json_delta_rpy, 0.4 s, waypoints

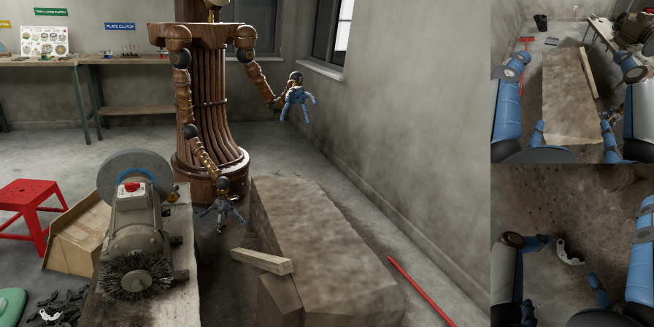R 484 -218 65, 0 0 -100, 65 -76 0, 105, tips 0 -63 179, 144 0 159, 0 62 179, -147 0 157. L 643 197 758, 66 -56 -50, -13 -74 66, 195, tips 0 110 179, 110 0 179, 0 -110 179, -110 0 179. Base. Camera 1812 -1103 1257, -70 56 -44, 61 79 3

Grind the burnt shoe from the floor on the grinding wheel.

{"right": {"position": {"x": 0.2, "y": -1.4, "z": -44.8}, "thumb": {"thumb_x": 0.0, "thumb_y": 0.6, "thumb_z": 0.1}, "index": {"index_x": 1.7, "index_y": 0.2, "index_z": -1.6}, "middle": {"middle_x": 0.0, "middle_y": 0.4, "middle_z": 0.0}, "ring": {"ring_x": 0.0, "ring_y": 0.0, "ring_z": 0.2}}, "left": {"position": {"x": 0.1, "y": 0.1, "z": -0.1}, "rotation": {"roll": 0.1, "pitch": 0.0, "yaw": 0.0}}, "base": {"forward": -0.1, "left": 0.1, "turn_left": 0.0}}
